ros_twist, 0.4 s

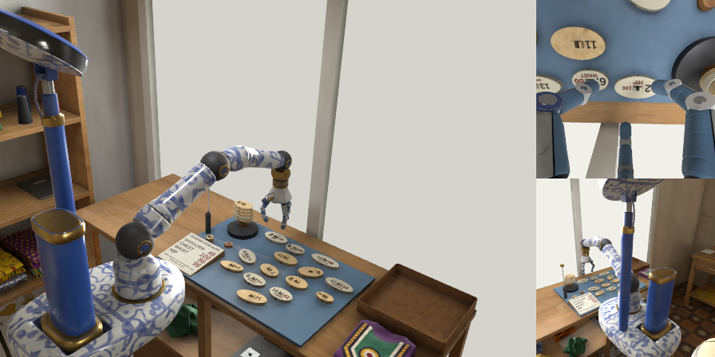R 676 -56 977, 1 0 -100, 47 88 0, 76, tips 0 -46 146, 39 23 146, -40 23 147. Base. Camera -684 -1087 1960, 70 57 -43, 64 -77 4

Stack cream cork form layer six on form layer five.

twist: {linear: {x: 0.024, y: -0.168, z: -0.133}, angular: {x: 0.01, y: 0.00, z: 0.03}}
gripper: {position: 0.076}
thumb: {thumb_x: 0.000, thumb_y: 0.000, thumb_z: 0.000}
index: {index_x: 0.000, index_y: 0.000, index_z: 0.000}
middle: {middle_x: 0.000, middle_y: 0.000, middle_z: 0.000}
cmd_vel: {linear: {x: 0.000, y: 0.000}, angular: {z: 0.000}}
